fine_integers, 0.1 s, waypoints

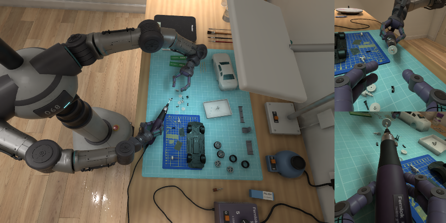R 362 225 42, -10 92 -39, 91 24 33, 24, tips 0 -18 95, 8 18 96, -8 18 97. L 311 387 72, 30 -93 -21, -95 -31 0, 26, tips 0 19 96, 8 -18 96, -8 -18 96. Camera 519 90 699, -24 28 -93, 69 72 4
36234,22502,4217,-11326,-18506,-11451,2447,0,-1761,9512,760,1823,9638,-760,1810,9653,31102,38663,7205,16155,-11709,13039,2560,0,1877,9630,760,-1813,9640,-760,-1813,9640

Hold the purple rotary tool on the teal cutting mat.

36248,22624,4087,-11380,-18666,-11410,1056,0,1136,7770,760,-635,8562,-760,-681,8557,31032,38570,7242,16156,-11710,13040,2550,0,1876,9634,760,-1761,9666,-760,-1761,9666
